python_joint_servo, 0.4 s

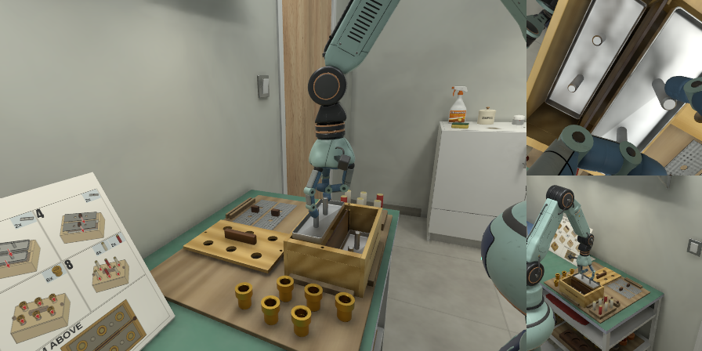R joints -26 26 120 -2 34 10, 359 180 139, -6 -2 -100, 95 29 -7, 75, tips 0 28 103, 47 28 147, -47 27 147. Torso joints 314. Base. Camera 42 701 399, 68 -66 -30, -71 -71 -5
arm.servo_j([-0.449, 0.446, 2.092, -0.039, 0.594, 0.182])
arm.gripper.move(0.075)
arm.move_thumb(0.000, 0.028, 0.103)
arm.move_index(0.047, 0.028, 0.147)
arm.move_middle(-0.047, 0.027, 0.147)
torso.move(0.314)
base.move(0.000, 0.000, 0.000)

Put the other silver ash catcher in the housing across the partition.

arm.servo_j([-0.447, 0.519, 2.097, -0.045, 0.514, 0.187])
arm.gripper.move(0.060)
arm.move_index(0.039, 0.027, 0.147)
arm.move_middle(-0.039, 0.027, 0.147)
